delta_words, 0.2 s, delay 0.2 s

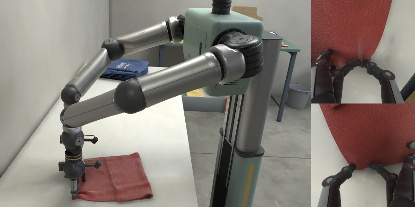R -301 806 1138, 0 100 0, 8 0 -100, 31, tips 0 -27 145, 23 100 132, 0 22 146, -23 101 130. L -261 806 954, -1 100 -1, 12 -1 -99, 1, tips 0 7 144, 23 -78 145, 0 -12 145, -23 -78 145. Base. Camera 1625, 2 41 91, 100 -5 0

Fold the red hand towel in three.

R right 3 down 6 near 4 tipaway 0 close 13t500508500i500503497m500494500r500502499 L down 3 near 1 tipaway 0 close 1t500476486i500501500m500536477r500500500
